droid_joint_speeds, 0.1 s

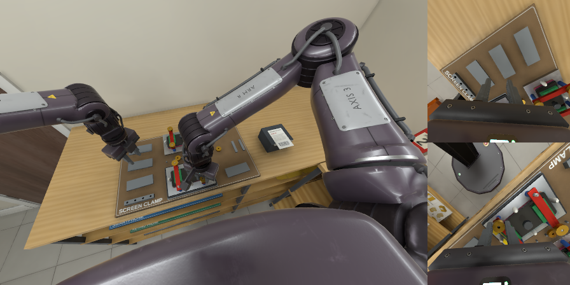R joints 108 17 -118 120 -62 4 -133, 347 -39 85, 0 0 -100, 60 80 0, 27. L joints 117 36 -132 101 -62 17 -156, 496 211 118, 0 0 -100, 80 -60 0, 34. Torso joints 771. Base. Camera 127 -19 622, 57 -16 -81, -27 -96 0

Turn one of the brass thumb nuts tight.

[-0.24, 0.10, 0.23, -0.04, -0.27, -0.12, 2.12, 1.00, 0.00, 0.00, 0.00, 0.00, 0.00, 0.00, 0.00, 0.69, 0.001, 0.000, 0.000, 0.00]
